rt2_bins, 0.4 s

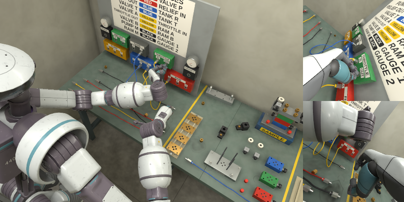R 575 -334 936, 35 1 -94, 94 3 35, 19, tips 24 31 134, 26 85 135, 9 55 92. L 835 -161 1021, 97 -8 -23, 0 -95 32, 0, tips 20 -55 152, 34 -61 154, 8 -64 151. Base. Camera -68 -651 2067, 50 32 -80, 56 -83 2

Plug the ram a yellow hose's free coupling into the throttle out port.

0 128 128 128 128 128 128 215 128 128 128 128 128 128 128 128 128 130 129 129 100 129 128 255 129 123 125 127 132 126 128 130 126 128 128 128
